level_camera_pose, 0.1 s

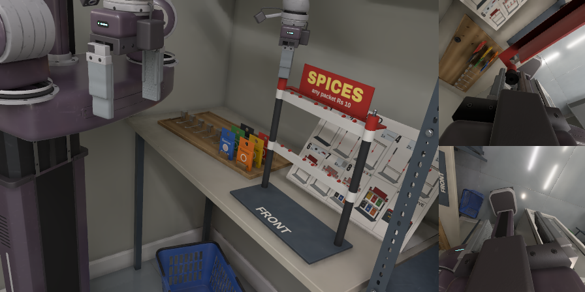R -112 182 541, 1 100 0, -47 1 -88, 94. L 200 232 1042, 0 100 0, -25 0 -97, 29. Base. Camera 601, 4 41 91, 99 -10 0
R472546385501600500453501412094 L550558511500600500475500403029 B500500500

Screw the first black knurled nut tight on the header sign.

L550558511500600500436500423001
